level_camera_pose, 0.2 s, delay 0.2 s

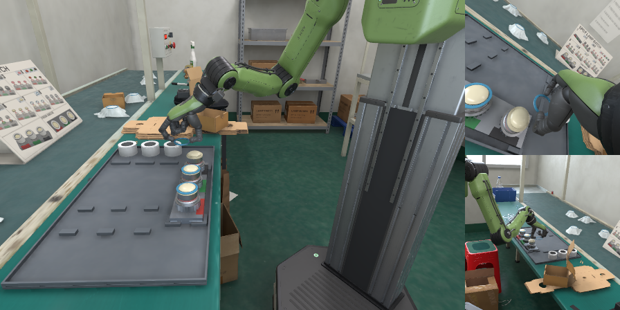R -138 299 711, -4 100 4, -100 -4 1, 25, tips 16 19 107, 17 75 108, 6 44 63, -10 42 56. Base. Camera 1150, 1 43 90, 100 -1 0
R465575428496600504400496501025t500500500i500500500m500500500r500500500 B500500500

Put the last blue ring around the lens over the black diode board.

R475579421500600500400500491010t500506498i501493498
